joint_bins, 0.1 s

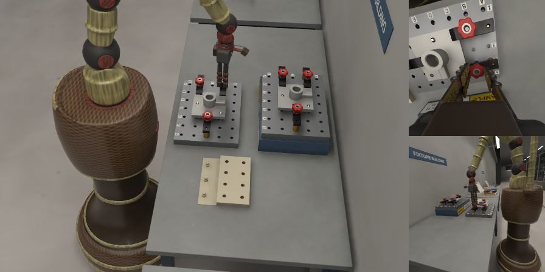R joints -27 11 40 101 1 29 -143, 456 221 112, -1 0 -100, 18 98 0, 37. Torso joints 272. Base. Camera 494 -1280 1427, -5 67 -74, 100 8 0

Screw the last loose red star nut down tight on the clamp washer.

128 128 128 128 128 128 173 50 128 128 128 128
